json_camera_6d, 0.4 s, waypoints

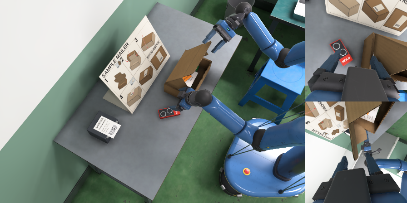R 273 -266 1350, -68 72 12, 71 61 35, 56. L 124 -11 1426, -42 2 91, 49 -84 24, 94. Base. Camera 2180, -3 -43 -90
{"right": {"position": [0.273, -0.266, 1.350], "rotation": [-0.185, -0.324, 0.928, 0.708, 0.611, 0.354], "gripper": 0.056}, "left": {"position": [0.124, -0.011, 1.426], "rotation": [-0.765, -0.541, -0.348, 0.485, -0.841, 0.240], "gripper": 0.094}, "base": [0.000, 0.000, 0.000]}

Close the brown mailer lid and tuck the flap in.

{"right": {"position": [0.259, -0.254, 1.352], "rotation": [-0.181, -0.324, 0.929, 0.712, 0.608, 0.351], "gripper": 0.016}, "left": {"position": [0.124, -0.008, 1.432], "rotation": [-0.765, -0.547, -0.340, 0.486, -0.837, 0.254], "gripper": 0.094}, "base": [0.000, 0.000, 0.000]}
